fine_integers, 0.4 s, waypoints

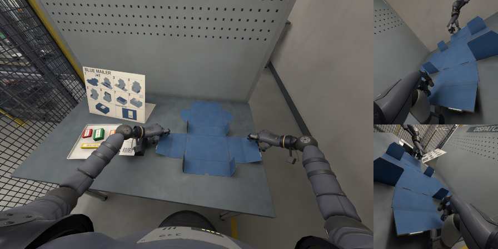R 529 -334 39, 18 26 -95, 52 80 32, 29, tips 15 16 107, 16 78 107, 6 43 74, -10 40 66, -21 39 59. L 533 174 32, 17 -26 -95, -51 80 -32, 30, tips 14 -15 107, 16 -78 108, 6 -43 75, -10 -40 66, -21 -39 60. Base. Head 4 51. Camera 125 6 680, 63 5 -78, 8 -100 0
52867,-33362,3857,8545,28847,4637,2947,1479,1611,10681,1594,7793,10724,576,4324,7410,-1008,3976,6566,-2141,3876,5939,53343,17403,3248,-8451,28931,-4671,3006,1449,-1549,10706,1591,-7761,10774,587,-4350,7456,-991,-4013,6591,-2148,-3899,5964,0,0,0,756,8891

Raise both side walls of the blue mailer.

52850,-32785,4199,8475,28564,5534,2788,1820,1739,10601,1582,7722,10752,574,4322,7400,-1017,3993,6587,-2077,3854,5951,53294,16660,4109,-8376,28654,-5498,2769,1964,-1779,10596,1536,-7808,10765,588,-4351,7464,-994,-4019,6620,-2115,-3903,6005,-2,0,1,748,8890
